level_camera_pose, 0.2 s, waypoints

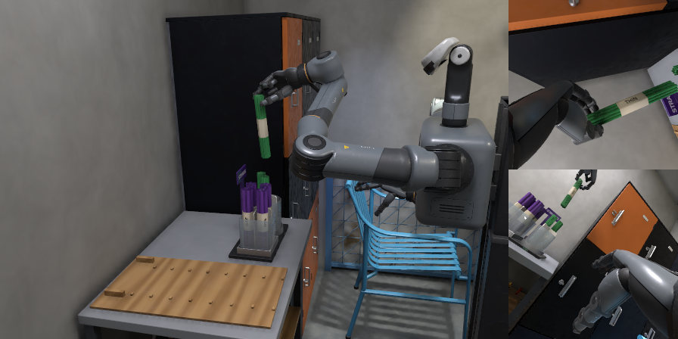R 397 601 1483, -74 62 27, -58 -78 22, 96, tips 17 -13 122, 29 106 123, 6 107 125, -18 107 121. L 15 195 1303, -83 49 -27, 36 10 -93, 25, tips 17 -26 123, 25 -68 125, 6 -67 124, -13 -42 57. Base. Camera 663, -1 30 95, 100 4 0
R599650621426562527442422522096t500500500i500500500m500500500r500500500 L504549576417549473536510407025t500500500i500500500m500500500r500500500 B500500500

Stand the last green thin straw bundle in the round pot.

L512551585412540475529505404011t501488497i500505499m500506498
